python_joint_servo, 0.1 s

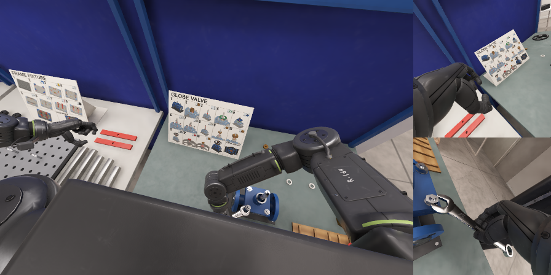R joints 64 6 -127 107 91 -73 -109, 157 -49 138, -3 -1 -100, -84 -54 3, 12, tips 12 25 104, 21 50 105, 5 51 105, -8 36 47, -18 35 42. L joints 73 112 -106 100 155 -45 -69, 301 482 319, 0 -40 -92, -93 33 -14, 15, tips 14 -20 90, 14 -59 92, 6 -36 62, -8 -34 55, -18 -33 50. Torso joints 941. Base. Head 13 59. Camera 118 18 795, 50 11 -86, 22 -98 0
right.servo_j([1.125, 0.108, -2.214, 1.870, 1.590, -1.268, -1.910])
right.gripper.move(0.012)
right.move_thumb(0.012, 0.025, 0.104)
right.move_index(0.021, 0.050, 0.105)
right.move_middle(0.005, 0.051, 0.105)
right.move_ring(-0.008, 0.036, 0.047)
right.move_little(-0.018, 0.035, 0.042)
left.servo_j([1.277, 1.961, -1.853, 1.743, 2.697, -0.786, -1.212])
left.gripper.move(0.015)
left.move_thumb(0.014, -0.020, 0.090)
left.move_index(0.014, -0.059, 0.092)
left.move_middle(0.006, -0.036, 0.062)
left.move_ring(-0.008, -0.034, 0.055)
left.move_little(-0.018, -0.033, 0.050)
torso.move(0.941)
base.move(0.000, 0.000, 0.000)
head.move(0.218, 1.032)

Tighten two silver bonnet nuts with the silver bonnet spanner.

right.servo_j([1.132, 0.118, -2.213, 1.871, 1.594, -1.271, -1.921])
right.gripper.move(0.000)
right.move_thumb(0.015, 0.046, 0.096)
right.move_index(0.019, 0.041, 0.101)
right.move_middle(0.005, 0.041, 0.101)
right.move_ring(-0.009, 0.036, 0.047)
right.move_little(-0.018, 0.034, 0.043)
left.move_thumb(0.014, -0.019, 0.091)
left.move_middle(0.006, -0.037, 0.062)
left.move_little(-0.018, -0.033, 0.049)
